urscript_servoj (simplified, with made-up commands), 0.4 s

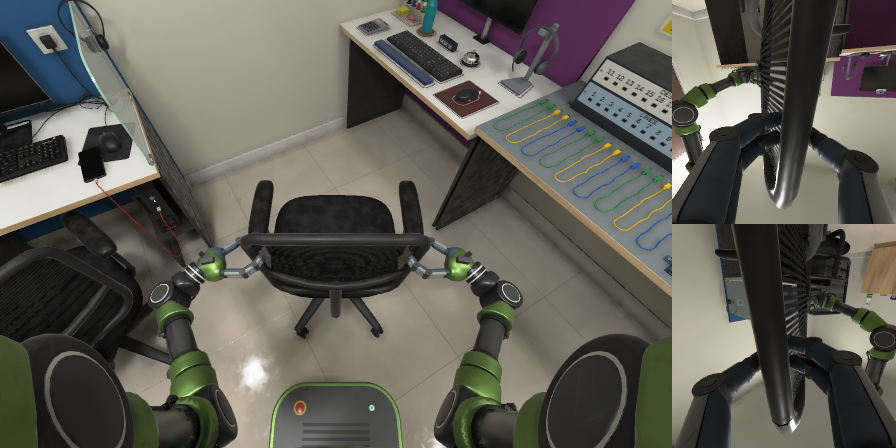R joints 34 -3 78 101 -75 157, 475 -206 864, 19 98 2, -97 20 -14, 15, tips 0 -21 144, 12 11 146, -12 11 146. L joints 34 -3 78 101 -76 157, 475 208 864, 19 -98 3, 97 20 15, 15, tips 0 23 145, 12 -9 146, -12 -9 146. Torso joints 607. Base. Head 0 57. Camera 103 0 1599, 54 0 -84, 0 -100 0
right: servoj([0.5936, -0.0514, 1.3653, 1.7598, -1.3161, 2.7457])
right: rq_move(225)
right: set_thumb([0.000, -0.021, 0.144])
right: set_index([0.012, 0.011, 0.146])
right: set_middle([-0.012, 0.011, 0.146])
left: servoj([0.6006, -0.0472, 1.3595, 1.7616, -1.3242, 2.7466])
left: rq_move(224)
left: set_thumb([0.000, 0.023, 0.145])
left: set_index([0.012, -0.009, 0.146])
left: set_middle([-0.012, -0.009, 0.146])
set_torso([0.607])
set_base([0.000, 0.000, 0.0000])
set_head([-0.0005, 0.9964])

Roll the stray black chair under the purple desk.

right: servoj([0.5904, -0.0473, 1.3573, 1.7591, -1.3130, 2.7436])
right: rq_move(254)
right: set_thumb([0.000, -0.002, 0.137])
right: set_index([0.012, -0.008, 0.137])
right: set_middle([-0.012, -0.006, 0.138])
left: servoj([0.5989, -0.0418, 1.3489, 1.7612, -1.3228, 2.7440])
left: rq_move(255)
left: set_thumb([0.000, 0.001, 0.136])
left: set_index([0.012, 0.007, 0.139])
left: set_middle([-0.012, 0.007, 0.139])
set_base([0.004, 0.003, -0.0034])
set_head([0.0012, 0.9956])
